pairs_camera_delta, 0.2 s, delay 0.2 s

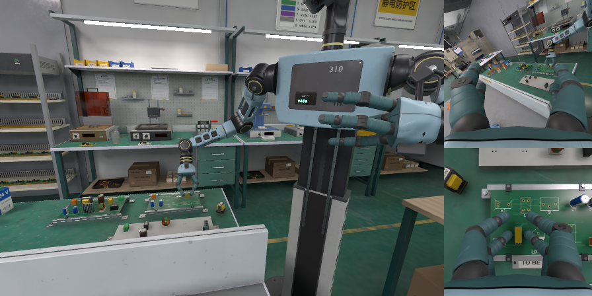R -160 206 957, 8 95 -29, -98 3 -19, 24, tips 19 -20 131, 19 20 131, -19 18 131, -19 -18 131. L 203 -47 378, -82 -9 57, 54 24 81, 112, tips 19 66 131, 19 -66 131, -19 -66 131, -19 66 131. Base. Camera 500, 2 -97 -25

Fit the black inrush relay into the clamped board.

R: position x=+0 y=-17 z=-6 grip=-2 thumb thumb_x=+0 thumb_y=+1 thumb_z=+0 index index_x=+0 index_y=-1 index_z=+0 middle middle_x=+0 middle_y=+0 middle_z=+0 ring ring_x=+0 ring_y=+0 ring_z=+0 | L: position x=+0 y=+0 z=+0 rotation rx=+0.0 ry=+0.0 rz=+0.1 | base forward=+0 left=+0 turn_left=+0.0
